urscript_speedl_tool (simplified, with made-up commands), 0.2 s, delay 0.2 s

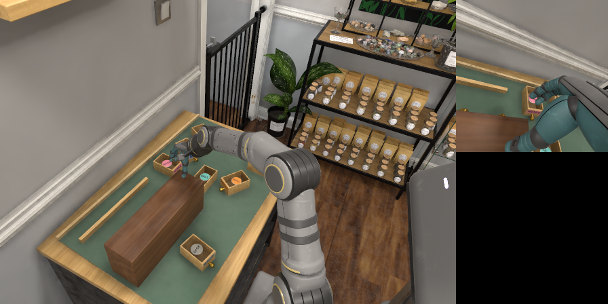R -108 759 746, -20 97 -13, -51 0 86, 70, tips 12 -2 105, 18 81 105, 3 81 105. Base. Camera 939, 5 68 74, 100 -7 0

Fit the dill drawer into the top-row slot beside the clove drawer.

speedl(in_tool([-0.132, 0.003, 0.092, 0.15, 0.03, -0.61]), a=5)
rq_move(34)
set_thumb([0.000, 0.000, 0.000])
set_index([0.000, 0.000, 0.000])
set_middle([0.000, 0.000, 0.000])
set_base([0.000, 0.000, 0.00])
